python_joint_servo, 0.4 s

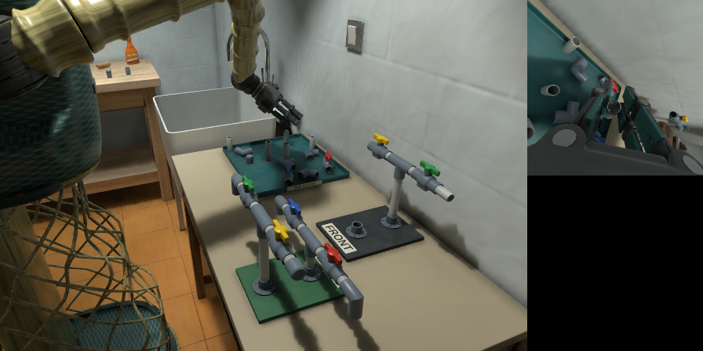R joints 108 -11 43 87 -110 -76 -97, 816 133 179, 66 -44 -61, 10 -76 65, 21. Torso joints 753. Base. Camera 278 -1031 653, 30 82 -48, 94 -35 -2
arm.servo_j([1.887, -0.187, 0.756, 1.525, -1.927, -1.330, -1.687])
arm.gripper.move(0.021)
torso.move(0.753)
base.move(0.000, 0.000, 0.000)

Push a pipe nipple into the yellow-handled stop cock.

arm.servo_j([1.916, -0.180, 0.629, 1.515, -1.916, -1.381, -1.924])
arm.gripper.move(0.000)
